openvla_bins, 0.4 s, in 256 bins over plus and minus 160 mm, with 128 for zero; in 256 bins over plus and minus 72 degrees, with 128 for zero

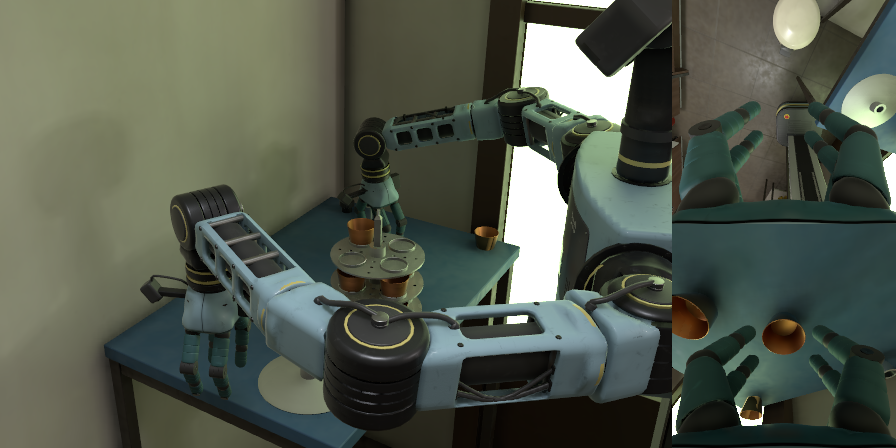R 98 17 1682, 11 85 51, -50 -39 77, 58, tips 19 -37 131, 19 37 131, -19 38 131, -19 -38 131. L -150 189 1014, 0 90 44, 19 -44 88, 49, tips 19 33 131, 19 -32 131, -19 -32 131, -19 32 131. Base. Camera 825, 0 -89 -45

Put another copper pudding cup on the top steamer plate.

128 139 134 128 128 128 73 128 134 127 128 122 127 128 122 127 128 134 127 128 128 128 128 128 128 111 128 128 128 128 128 128 128 128 128 128 128 128 128 128 128
